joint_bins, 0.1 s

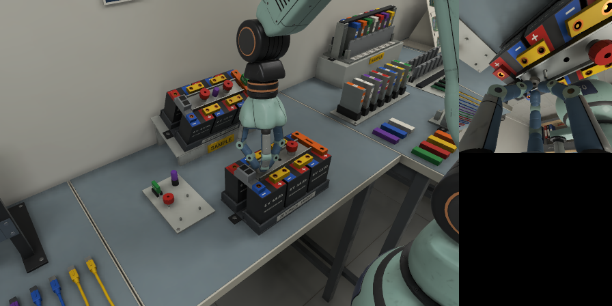R joints 0 13 121 11 51 150, 338 39 135, -20 15 -97, -91 -39 13, 9, tips 0 -14 145, 10 8 145, -9 5 143. Torso joints 289. Base. Camera -11 444 584, 59 -52 -62, -67 -74 -1

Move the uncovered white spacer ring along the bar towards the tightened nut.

128 126 127 128 130 128 16 128 127 127 128 128 128 127 129 128 128 128 128 128
